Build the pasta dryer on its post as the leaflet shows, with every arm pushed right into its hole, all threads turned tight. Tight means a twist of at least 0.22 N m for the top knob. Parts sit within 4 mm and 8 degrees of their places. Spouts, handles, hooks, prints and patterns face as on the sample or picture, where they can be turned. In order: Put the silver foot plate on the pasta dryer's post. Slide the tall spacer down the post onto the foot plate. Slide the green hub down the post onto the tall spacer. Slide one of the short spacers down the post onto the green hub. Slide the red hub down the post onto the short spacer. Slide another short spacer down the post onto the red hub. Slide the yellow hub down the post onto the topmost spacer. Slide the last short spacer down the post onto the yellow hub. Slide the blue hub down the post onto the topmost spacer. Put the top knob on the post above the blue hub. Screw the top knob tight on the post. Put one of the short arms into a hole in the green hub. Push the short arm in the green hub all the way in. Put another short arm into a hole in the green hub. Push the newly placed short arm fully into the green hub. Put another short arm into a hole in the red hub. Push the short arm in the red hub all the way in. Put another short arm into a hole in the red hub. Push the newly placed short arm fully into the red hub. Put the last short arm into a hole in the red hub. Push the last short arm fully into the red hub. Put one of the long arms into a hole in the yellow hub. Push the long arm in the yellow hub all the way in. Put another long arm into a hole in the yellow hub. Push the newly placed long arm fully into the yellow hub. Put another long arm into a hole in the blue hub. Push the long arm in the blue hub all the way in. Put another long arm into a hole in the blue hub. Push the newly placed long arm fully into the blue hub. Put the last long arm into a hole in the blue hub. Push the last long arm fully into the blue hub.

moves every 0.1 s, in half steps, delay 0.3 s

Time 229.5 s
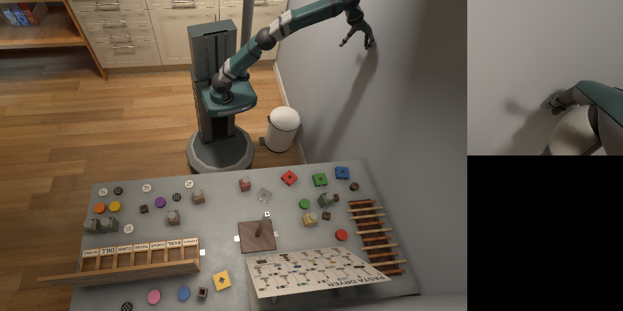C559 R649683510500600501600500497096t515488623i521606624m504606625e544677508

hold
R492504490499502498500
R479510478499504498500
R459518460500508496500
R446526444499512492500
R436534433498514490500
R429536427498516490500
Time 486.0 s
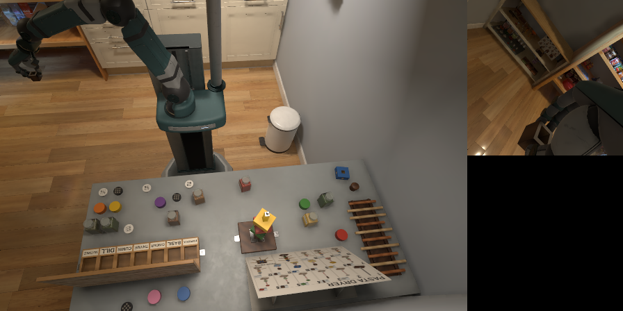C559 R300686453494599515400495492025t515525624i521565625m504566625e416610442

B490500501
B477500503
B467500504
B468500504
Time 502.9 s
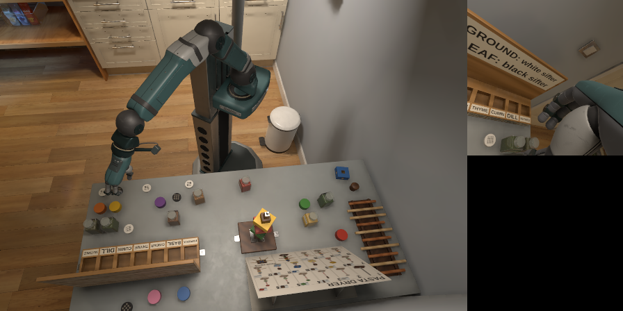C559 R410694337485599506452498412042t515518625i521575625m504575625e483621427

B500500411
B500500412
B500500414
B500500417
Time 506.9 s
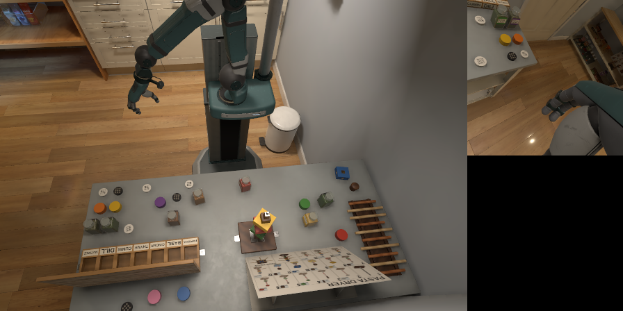C559 R417706429519596520415526454074t515502624i521591625m504591625e504604459

R604514436505466490500
R602514437506464489500
R601514440506462489500
R599514440507462491500
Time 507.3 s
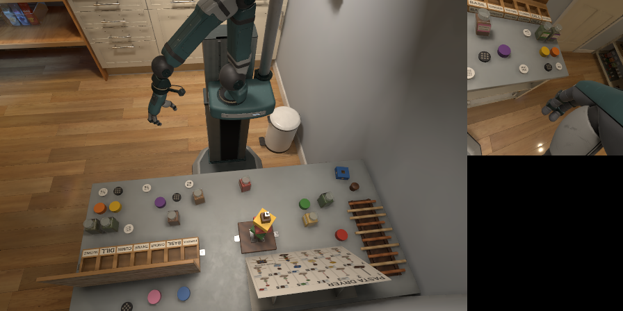C559 R438709419521594528429534439074t515502624i521591625m504591625e511605463

R598514443506462493500
R594512444506462493500
R592512445506460493500
R593512447507460495500
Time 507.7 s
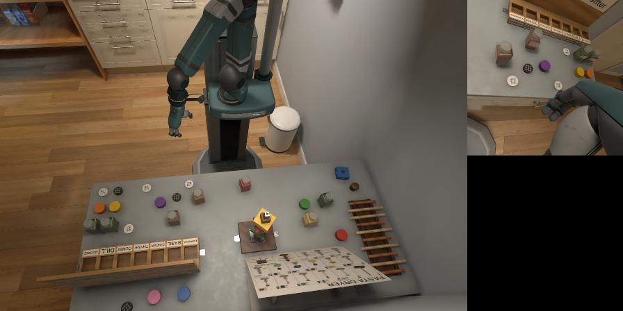C559 R458712408518591537450541424074t515502624i521591625m504591625e512605466

R595512451507460495500
R595514457506462498500
R597516463504462499500
R597516469500460500500
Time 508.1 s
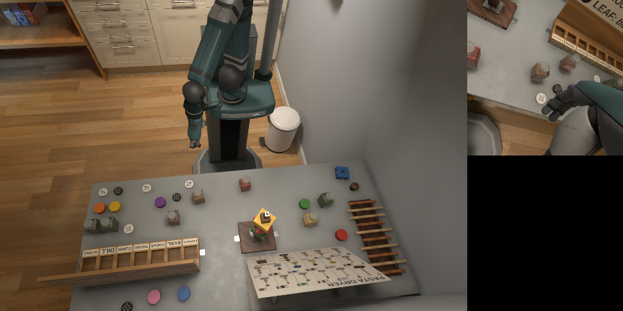C559 R475714399510588546474547415074t515502624i521591625m504591625e508604465

R597516473498460501500
R595518480496462500500
R596520487494462500500
R594520494491462499500
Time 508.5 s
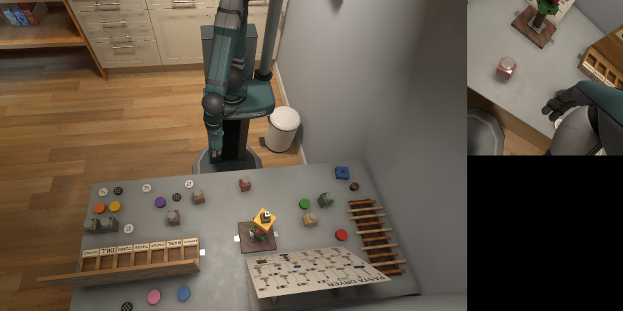C559 R493717392497587550499549413074t515502624i521591625m504591625e505604461

R593520496489462500500
R594522500489462498500
R597522501489462498500
R599522501488462496500
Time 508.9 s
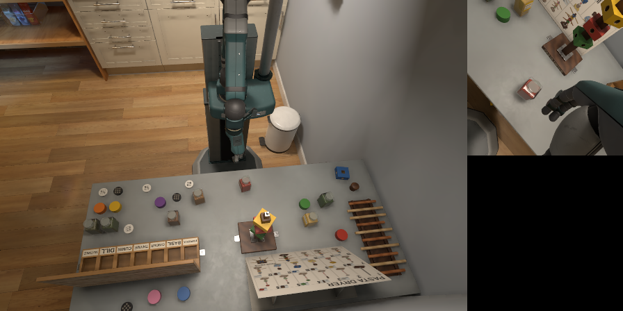C559 R510721389484588544523546414074t515502624i521591625m504591625e505604458

R601522500486462497500
R603524501488462496500
R607526504487462494500
R613526504487462494500
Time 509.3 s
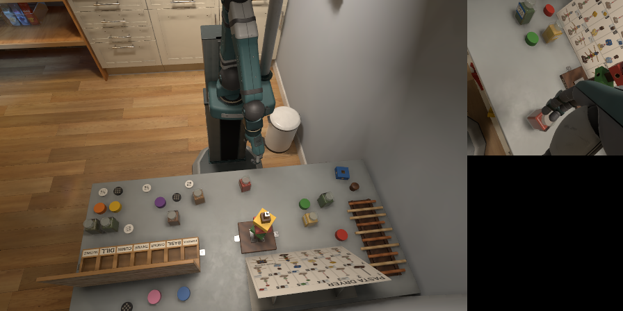C559 R525725389475591533543541419074t515502624i521591625m504591625e506604454

R615526505486462492500
R617528504486464492500
R619530503486466491500
R622530505486468491500
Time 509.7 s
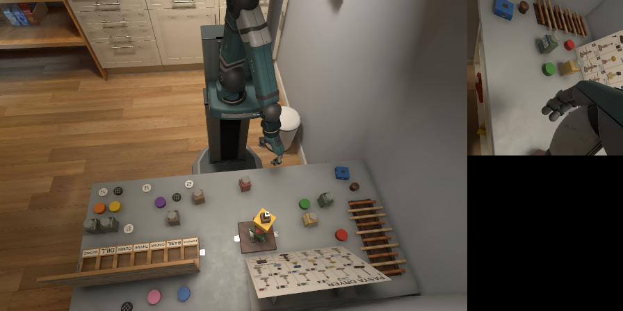C559 R547731389470594515567532433074t515502624i521591625m504591625e512605447

R622530505488470490500
R620530505488472490500
R620530505488474490500
R619530503487474488500
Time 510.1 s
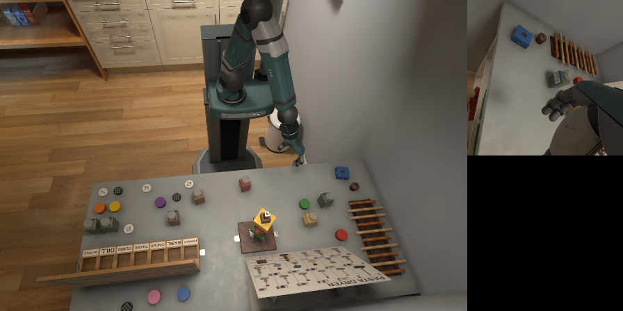C559 R570737388473596499583523448074t515502624i521591625m504591625e523608439

R617532504487476488500
R617532504487478488500
R617532504489480487500
R615530503489482487500
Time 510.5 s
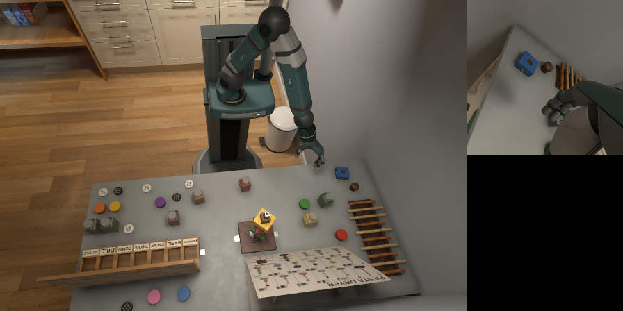C559 R593743388480597487592514464074t515502624i521591625m504591625e537615433

R612530502489482489500
R601526502489484489500
R585522504492488490500
R551514504495494493500
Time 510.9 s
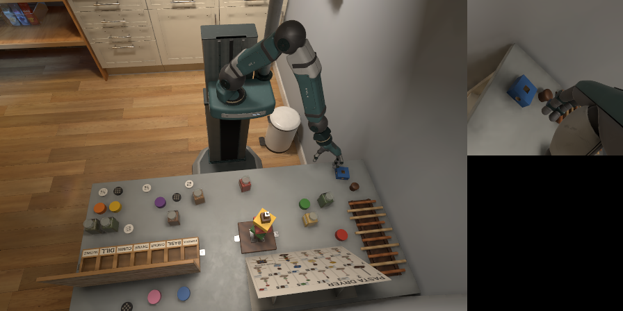C559 R616749388490597477597504477074t515502624i521591625m504591625e550623430

R520506503
hold
R502498499499500498500
R506500500
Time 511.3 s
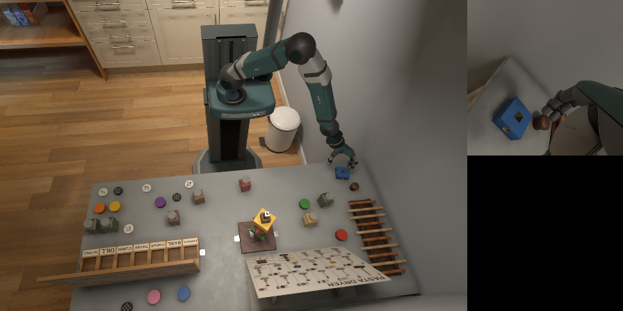C559 R633754388497596471599498485074t515502624i521591625m504591625e560631429

R523506500497496497500
R539512500496494495500
R532510500
hold
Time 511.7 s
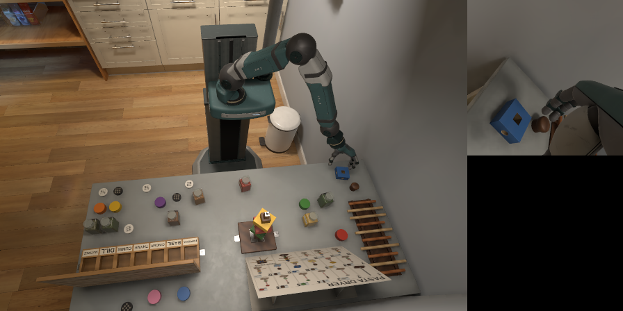C559 R633754388498596471599497485074t515502625i521591625m504591625e560632429

hold
hold
R511518500498498501500
R520538501498496501500
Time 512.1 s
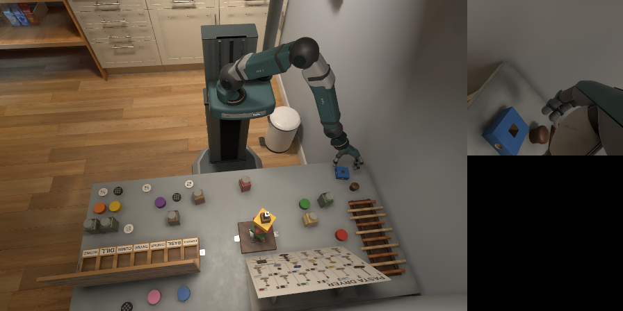C559 R639756388501595469599495488074t515502625i521591625m504591625e563635428

R522550502497496499500
R520550503
R514546503500498500500
R509540501500498500500
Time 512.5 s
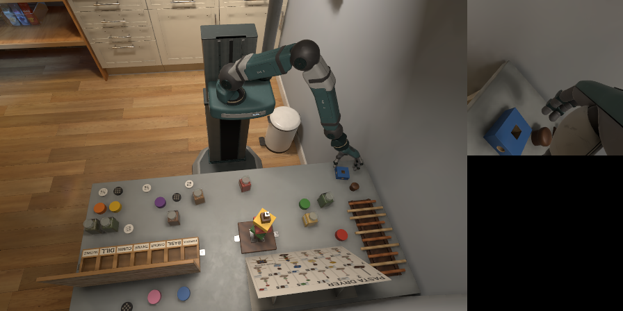C559 R641759388501595469599495489074t515502624i521591625m504591625e565638428

R504536500
R500532500
R498520501
hold
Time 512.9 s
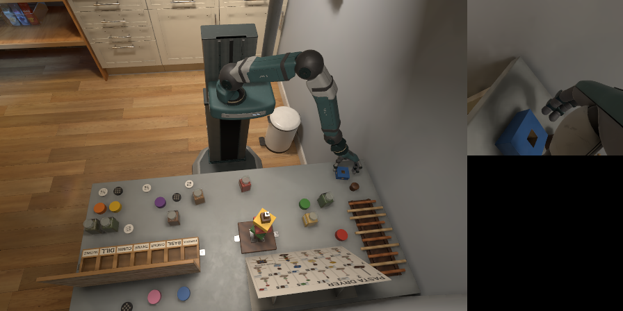C559 R644768388502595468599495491074t515502625i521591625m504591625e570646426

hold
hold
Rt500505500i500495500m500495500
hold
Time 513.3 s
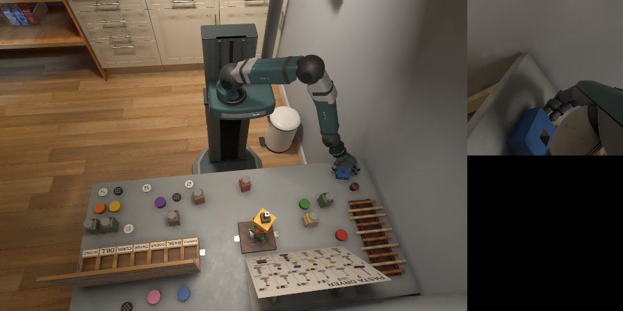C559 R644773388502595468599495491074t515502624i521591625m504591625e572649425

Ri500495500m500495500
Rt500504500i500495500m500495500
Rt500504500i500495500m500495500
Rt500504500i500495500m500495500
Rt500504500i500495500m500495500
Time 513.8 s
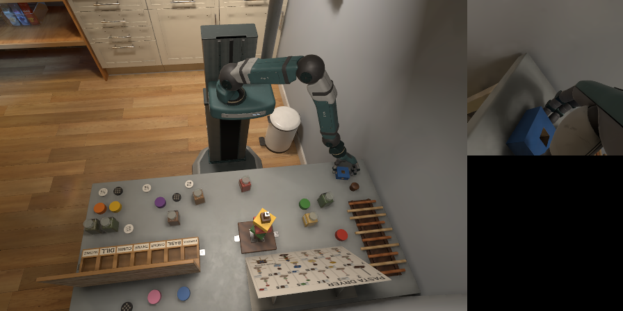C559 R644773388502595468599495491065t515506625i521587625m504587625e572649425

Rt500504500i500495500m500495500
R500500500t500499500i500495500m500495500
Rt500504500i500498500m500499500
Rt500510499i500496499m500499499
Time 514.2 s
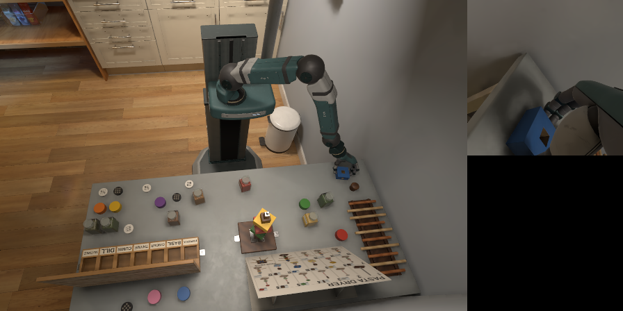C559 R644773388502595468599495491056t515510625i521581625m504581625e572649425

Rt500516499i500494499m500498499
R500488500
R500468500t501514499i499491499m500494499
R492452501i499490499
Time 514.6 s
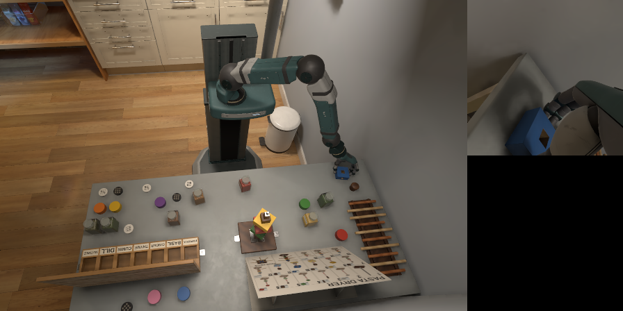C559 R644773388502595468599495491054t515510624i521579625m504579625e572649425

R477444500500502500500
R452456499500504500500
R422478498500508500500
R398496496500510500500
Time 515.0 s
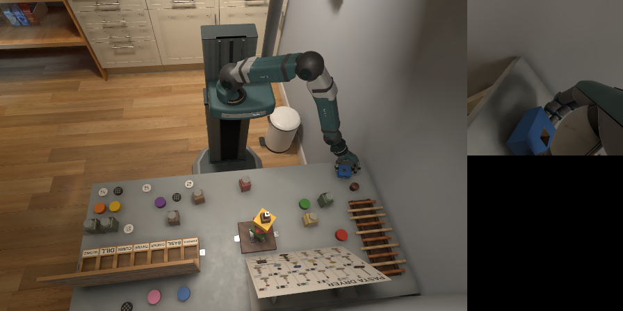C559 R644768388502595468599495491052t515513624i521579625m504580625e570645426

R386502494500512500500
R386504494501514502500
R388504494501514502500
R399504494501512502500
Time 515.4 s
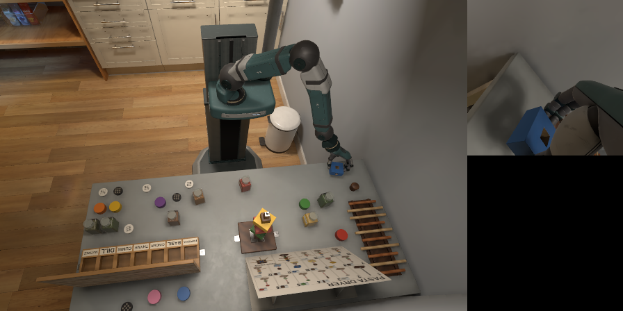C559 R630762388501595468599494486051t515513624i521579625m504579625e563636427

R419506495500510500500
R443512496500508500500
R464520497
R479526495501504502500
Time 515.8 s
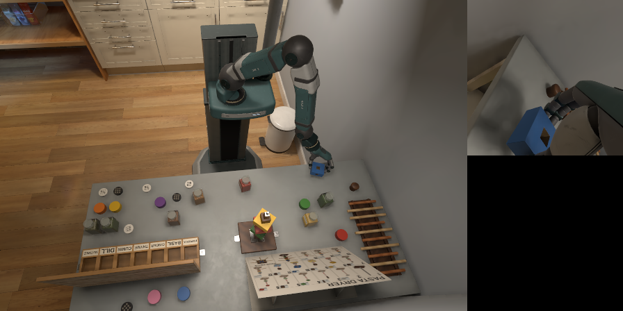C559 R607763388498595468597494477051t515513624i521579625m504579625e556630424

R490530495
R495532498
R500532500
R500524500
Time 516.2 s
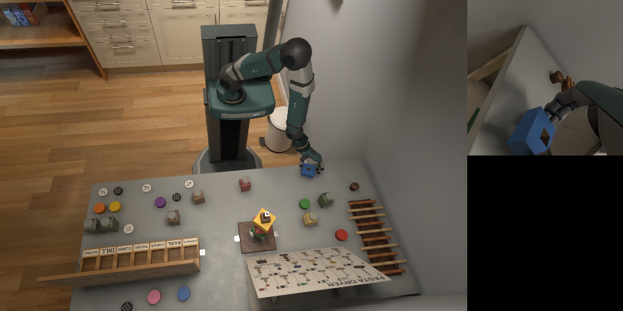C559 R599766387497595468596494473051t515513624i521579625m504579625e555631421

hold
R500502500
hold
hold
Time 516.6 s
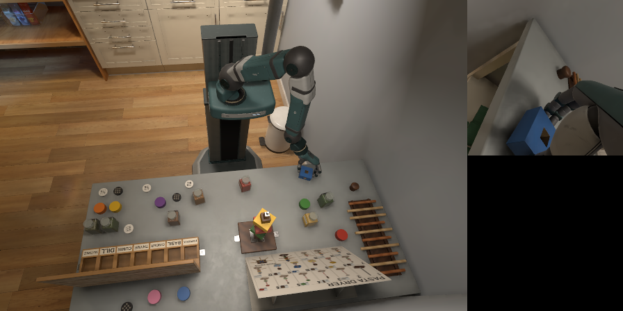C559 R598773387496595468596495473051t515513624i521579625m504579625e558637418

R500500500504504499500t500510499i500493499m500496499
R499498498507510497500t500508499i500494499
R499498496513518495500t500507500i500495500m500497500
R499498496519524493500t500507500
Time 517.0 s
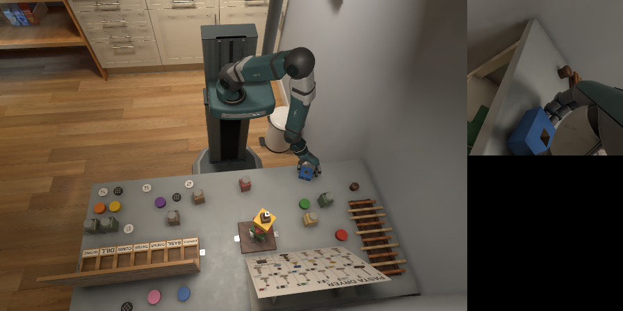C559 R598773387496595468596495472051t515513624i521579625m504579625e558637418

R500498496520528490500t500506500i500496500
R500500496520528490500
R498500494519530488500t500505500i500496500m500498500
R496500495521530488500i500497500
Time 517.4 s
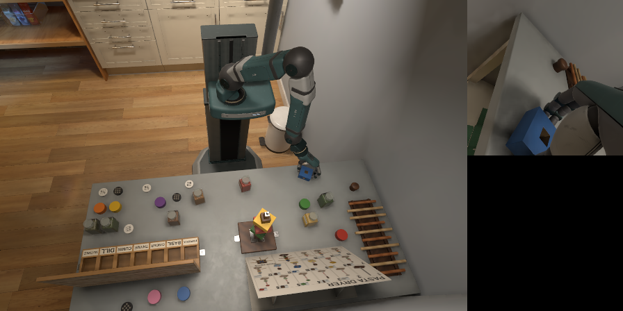C559 R598773387497598479591494459052t515512625i521579626m504579625e558636418

R497500497518530486500
R499500496518530485500
R497500497518530485500
R494500496516530485500
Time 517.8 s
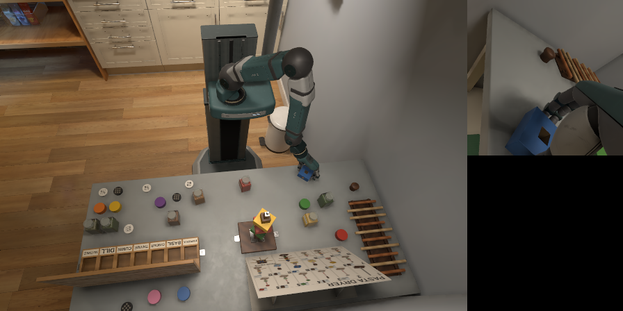C559 R598773387502600493580494440053t515511625i521579626m504580626e557636417

R494500496515528483500
R495502498514528482500
R497502497514530480500
R495502498514528480500
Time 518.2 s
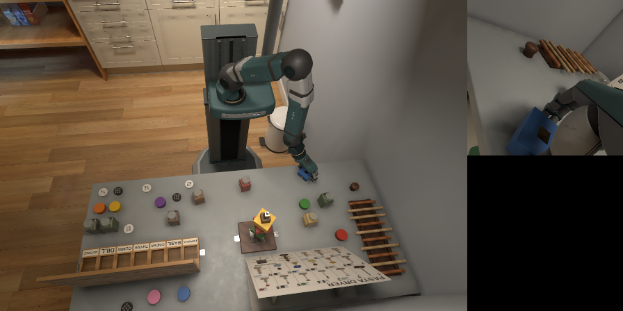C559 R598773386513599504565494424053t515511625i521579626m504580626e556637416

R496502500512524480500
R496502500508522482500
R496502500506518483500
R496502500507516484500
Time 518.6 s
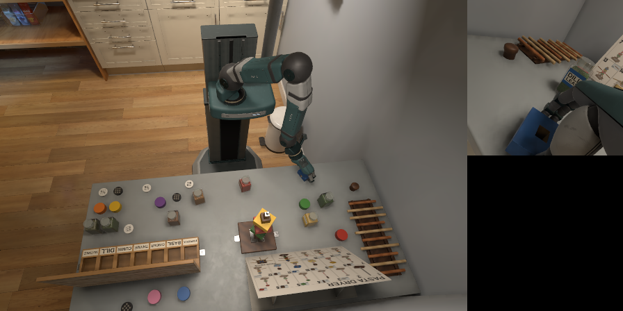C559 R598773386528595509548494412053t515512625i521579626m504580626e556638414

R496502500506516483500
R496502500506516483500
R496502500506516483500
R498502501505516481500
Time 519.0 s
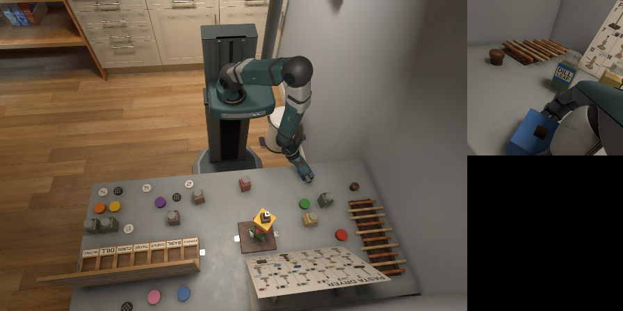C559 R598773386541591510535494407053t515512625i521579626m504579626e557641412

R498502501505516479500
R496504501504516477500
R496502500504512481500t501504499
R496502501501508487500
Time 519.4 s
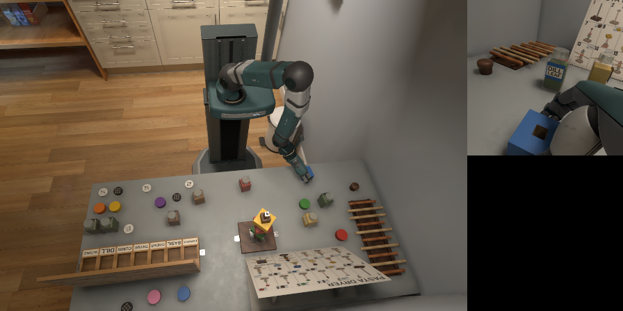C559 R598773386554584508524494403053t515512625i521579626m504579626e558644410

R498500501502504493500
hold
hold
Rt501503500i500498499
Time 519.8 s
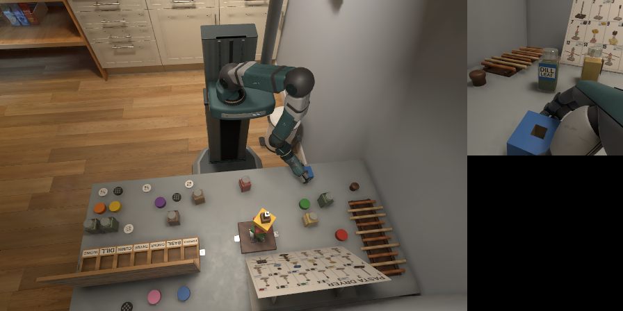C559 R597774386564577505515494401053t515511624i521579626m504579626e560648408

Rt500501500i500499500m500499500
Rt500499500i500501500m500501500
Rt500497500i500503500m500504500
Rt500495500i500505500m500506500
Rt500487500i500514500m500514500
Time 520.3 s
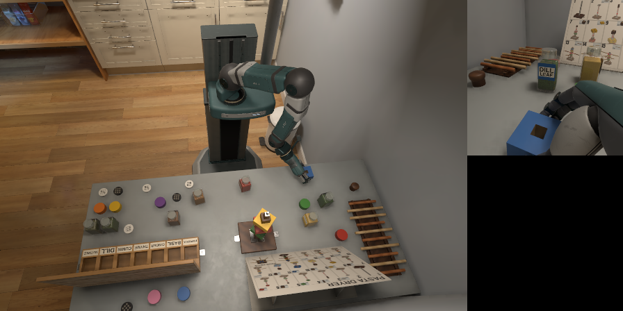C559 R597774386564577505515494401053t515511624i521579625m504579626e560649408

Rt500491500i500512500m500511500
Rt500495500
hold
hold
